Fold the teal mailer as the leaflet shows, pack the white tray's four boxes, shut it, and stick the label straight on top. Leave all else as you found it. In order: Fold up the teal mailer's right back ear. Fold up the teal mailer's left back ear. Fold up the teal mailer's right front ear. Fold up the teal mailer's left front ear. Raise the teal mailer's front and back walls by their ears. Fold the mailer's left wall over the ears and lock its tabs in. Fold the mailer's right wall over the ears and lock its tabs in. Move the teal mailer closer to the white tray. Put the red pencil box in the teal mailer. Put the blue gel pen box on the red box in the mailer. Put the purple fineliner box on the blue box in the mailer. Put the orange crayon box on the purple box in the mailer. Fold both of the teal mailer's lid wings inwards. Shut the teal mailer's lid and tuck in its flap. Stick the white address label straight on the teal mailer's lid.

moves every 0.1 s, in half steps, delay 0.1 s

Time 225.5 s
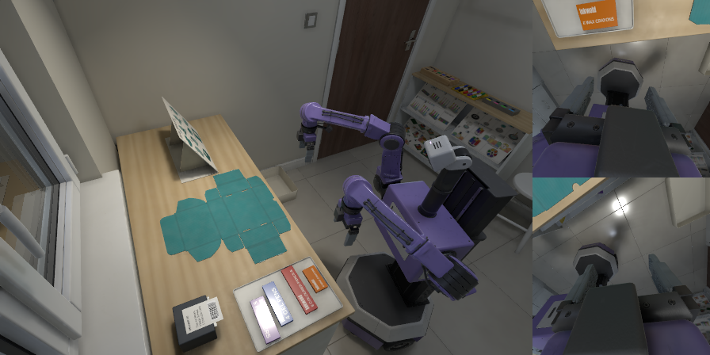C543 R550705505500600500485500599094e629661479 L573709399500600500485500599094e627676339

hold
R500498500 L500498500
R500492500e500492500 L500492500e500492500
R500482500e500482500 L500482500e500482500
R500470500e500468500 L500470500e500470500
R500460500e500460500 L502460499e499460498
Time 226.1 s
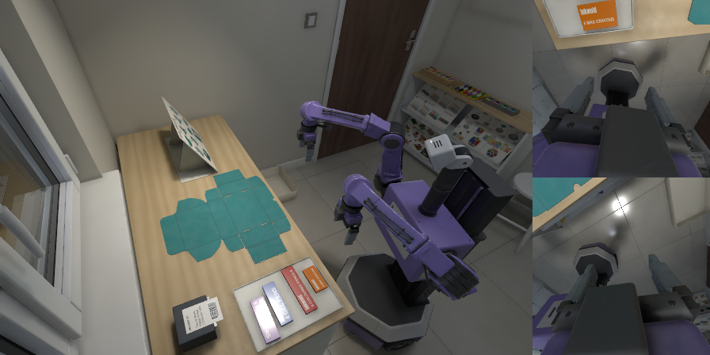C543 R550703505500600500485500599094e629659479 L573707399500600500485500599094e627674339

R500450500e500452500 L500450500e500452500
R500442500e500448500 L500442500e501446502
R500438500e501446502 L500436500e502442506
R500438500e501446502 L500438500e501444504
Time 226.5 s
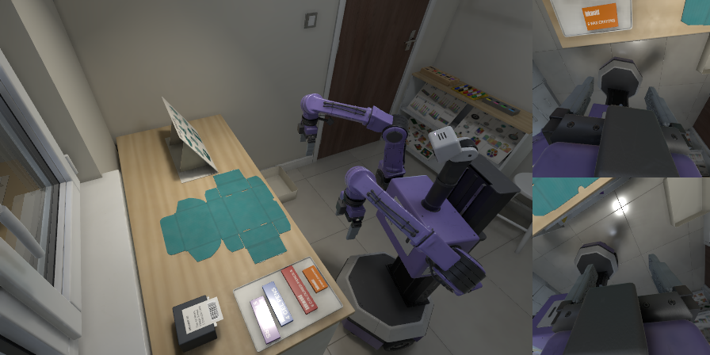C543 R550693505500600500485500599094e629650479 L573697399500600500485500599094e627665339

R500440500e501446502 L500442500e501444504
R502444499e500446500 L500446500e500446500
R500446500e500446500 L500446500e500446500
R500448500e500446500 L500446500e500448500
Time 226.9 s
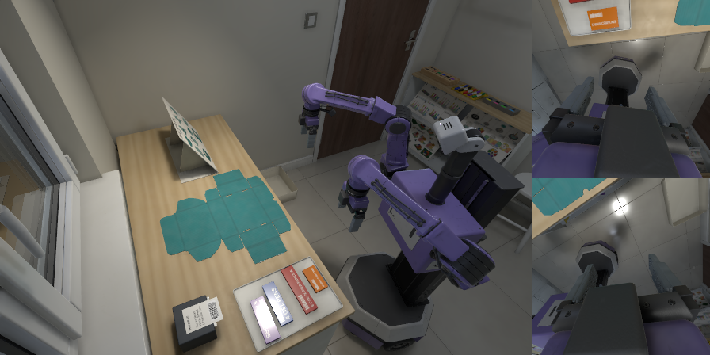C543 R550684505500600500485500599094e629643480 L573688399500600500485500599094e627657339

R500450500e500448500 L500448500e499448498
R500448500e500448500 L500448500e500448500
R500450500e502448499 L500450500e499448498
R500446500e500448500 L502448499e500448500
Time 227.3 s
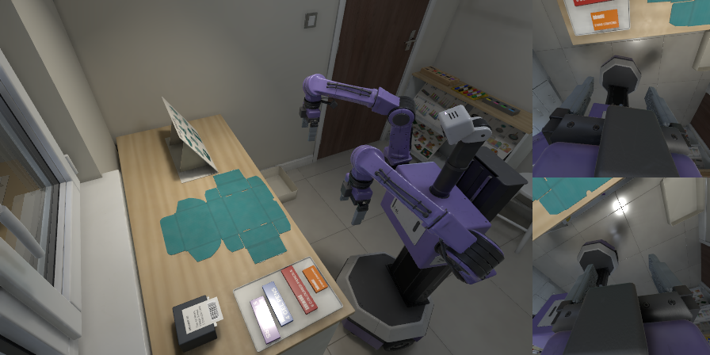C543 R550674505500600500485500599094e629632480 L572678399500600500485500599094e627646339

R502448499e500448500 L502450499e500448500
R502446499e500448500 L500446500e501448502
R500448500e500448500 L500448500e500448500
R500448500e500448500 L500446500e500448500
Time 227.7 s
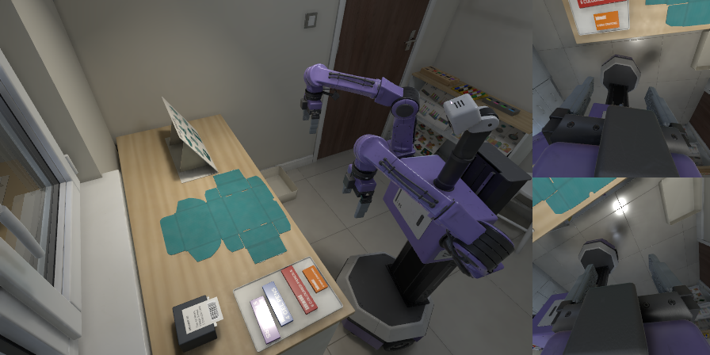C543 R550666505500600500485500599094e629625480 L573670399500600500485500599094e627639339

R500450500e500448500 L500450500e499448498
R500450500e500448500 L500450500e500448500
R500448500e500448500 L500450500e500448500
R500448500e500448500 L500448500e500448500
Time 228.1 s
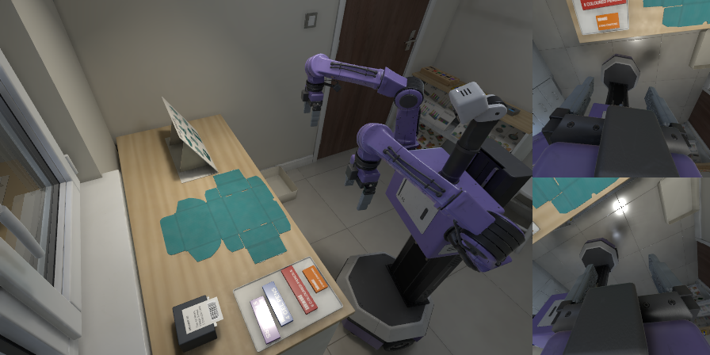C543 R550657505500600500485500599094e629616480 L573661399500600500485500599094e627630339

R500446500e500448500 L500446500e500448500
R500450500e500448500 L500448500e500448500
R500450500e500448500 L500450500e499450498
R500450500e500448500 L500450500e499448498
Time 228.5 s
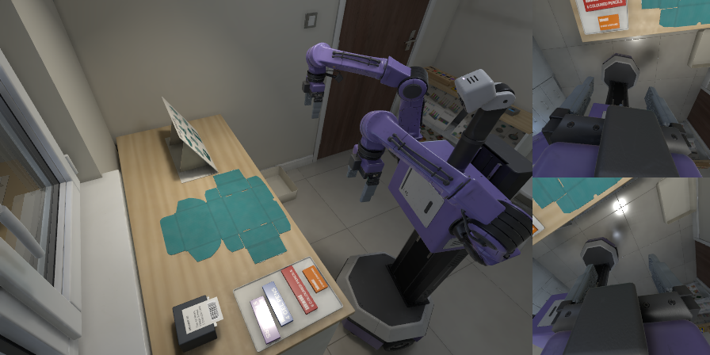C543 R550647505500600500485500599094e629604480 L573651399500600500485500599094e627618339

R500448500e500448500 L500448500e499448498
R500448500e499448498 L502448499e500448500
R503452501e501448497 L502452499e499450498
R502460499e500448496 L500460500e498452494
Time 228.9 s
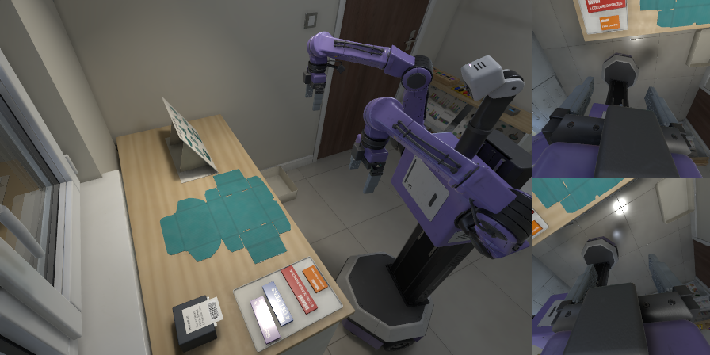C543 R550639505500600500485500599094e629598480 L573643399500600500485500599094e627612339

R500470500e501460497 L500470500e499464496
R500480500e499476498 L500482500e499478496
R500492500e500492500
hold
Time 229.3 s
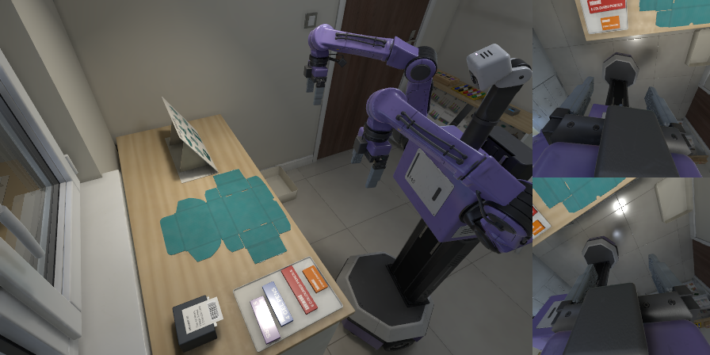C543 R550634505500600500485500599094e629590479 L573638399500600500485500599094e627605338

hold
B500500498
B500500492
B500500481
B500500468
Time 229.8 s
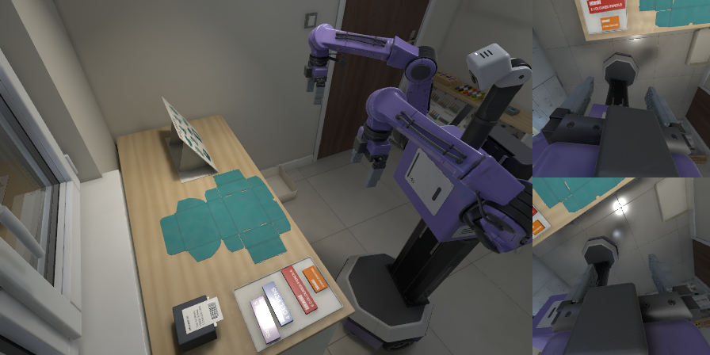C543 R551634506500600500486500599094e630590480 L572638400500600500486500599094e625605339

R500500504 L500498504 B500500455
R502500506 B500500445
B500500435
L501500502 B500500428
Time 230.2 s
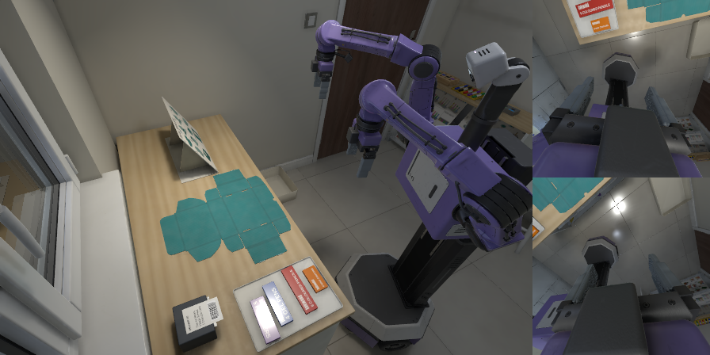C543 R562634521500600500498500600094e638590486 L569638413500600500498500600094e613605348

R503498501 B500500422
L501500502 B500500418
B500500414
B500500413
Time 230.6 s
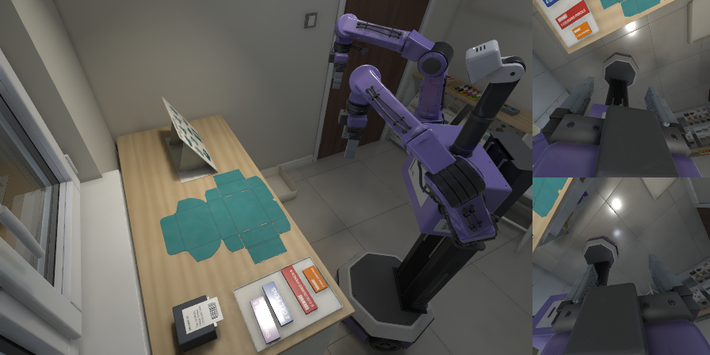C543 R585634544500600500520500598094e652590492 L569638436500600500520500598094e597605363

B500500415
B500500418
B500500422
B500500428
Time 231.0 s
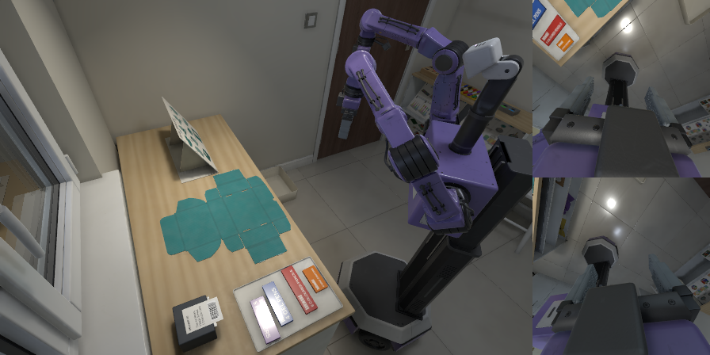C543 R611634560500600500540500592094e664590495 L573638458500600500540500592094e587605378

B500500437
B500500447
B500500457
R497500499 L499500496 B500500468
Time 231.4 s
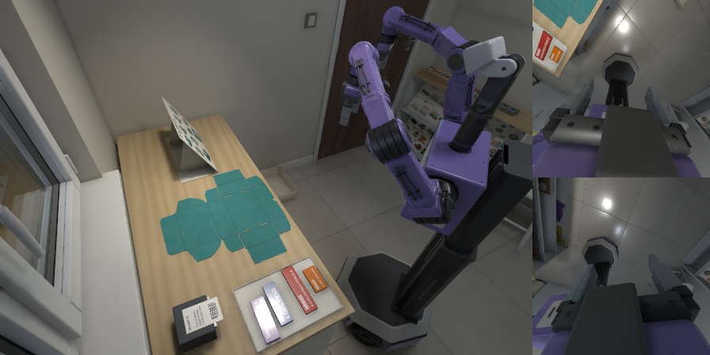C543 R635634569500600500555500583094e676590496 L580638476500600500556500583094e579605395

B500500480
R496500500 B501500492
R495498498 L497498497 B507500499
B517500501
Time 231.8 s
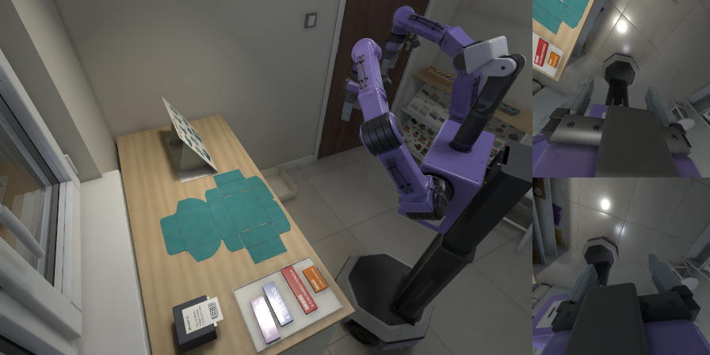C543 R645634571500600500561500579094e680590496 L583638482500600500561500579094e577605401

L496500500 B529500501
R493504505 B540500501
B550500500
B558500500
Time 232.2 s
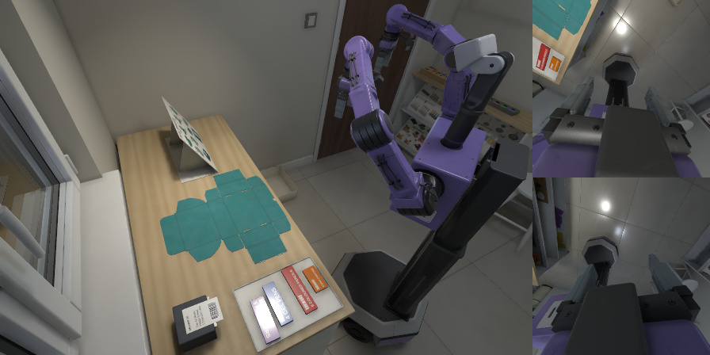C543 R636634577500600500561500580094e672590502 L576637487500600500561500580094e569605406

B564500500
B569500500
B573500500
B575500500
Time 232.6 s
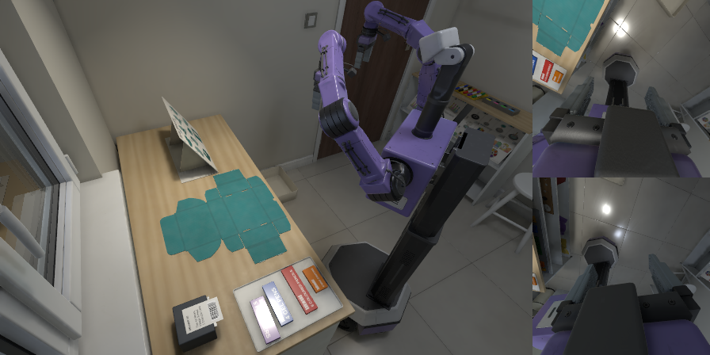C543 R614634594500600500561500579094e647590521 L553638504500600500561500579094e544605426

B574500500
B571500499
B566500499
B560500500
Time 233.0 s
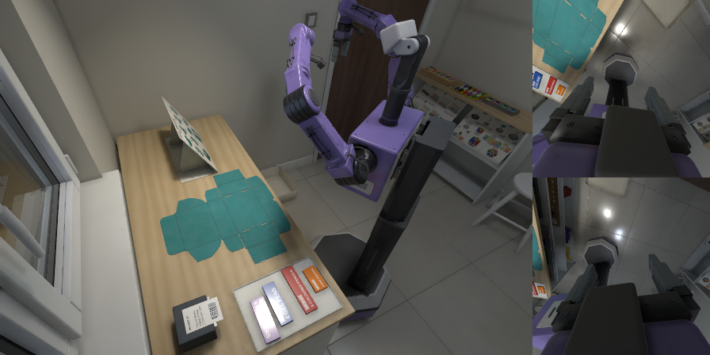C543 R590634612500600500561500579094e624590539 L529638522500600500561500579094e521605443

B552500500
B544500500
B533500500
B522500500
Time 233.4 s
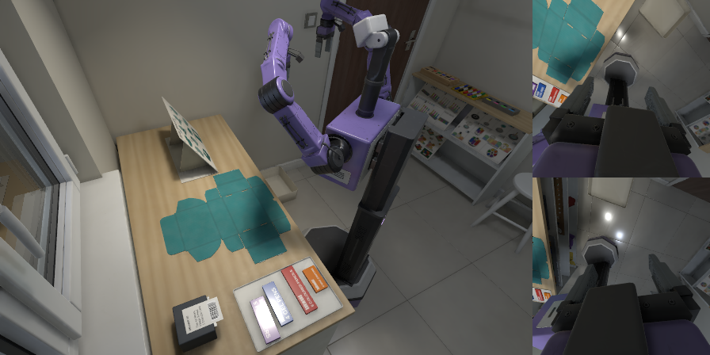C543 R576634623500600500561500579094e612590548 L515638533500600500561500579094e509605452

hold
B503500504
B499500513
B500500525
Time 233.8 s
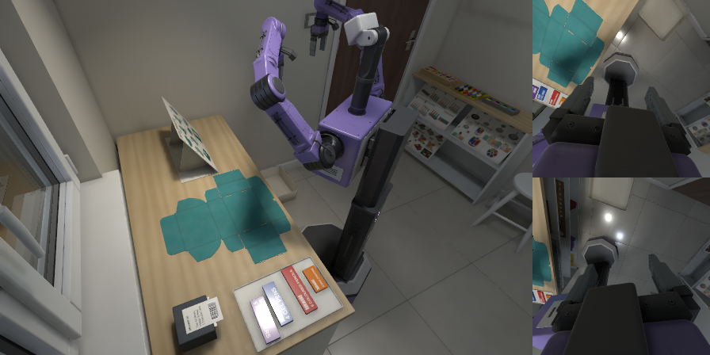C543 R571634627500600500561500580094e608590551 L510638537500600500561500580094e505605456

L496502500 B499500537
R493500499 L493502499 B500500547
R495500498 B500500556
R499498496 B500500564
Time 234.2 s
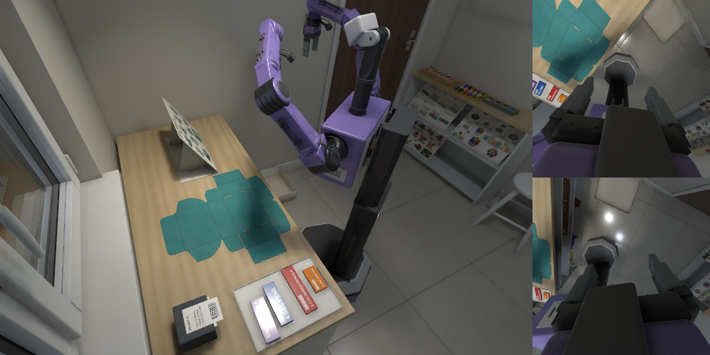C543 R556634622500600500552500586094e599590551 L505638526500600500552500586094e509605443

B500500572
L501500497 B500500578
R497500499 B500500583
B500500586
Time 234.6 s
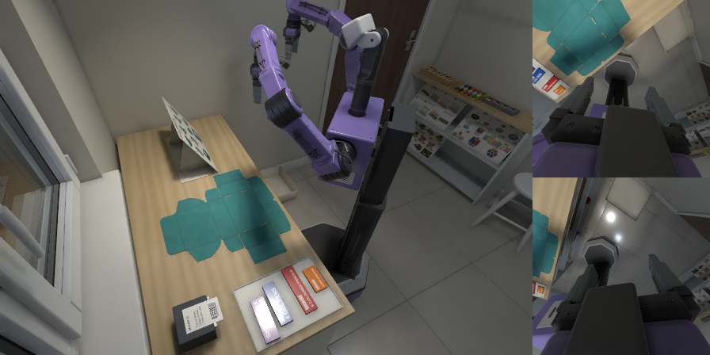C543 R533634612500600500536500593094e588590550 L499638509500600500536500593094e516605429

B500500588
B500500588
B500500587
B500500584
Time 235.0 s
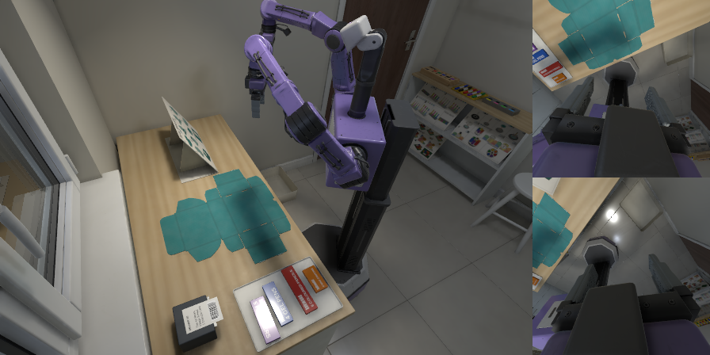C543 R504634591500600500513500599094e573590545 L496638483500600500513500599094e532605410

B500500580
B500500574
B500500567
B500500559
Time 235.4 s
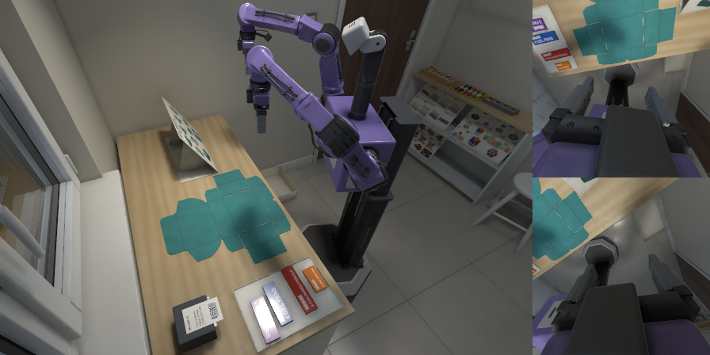C543 R482634567500600500491500600094e560590537 L499638460500600500491500600094e550605396

B500500551
R501500504 B500500541
L499500503 B500500530
R501500504 B500500518
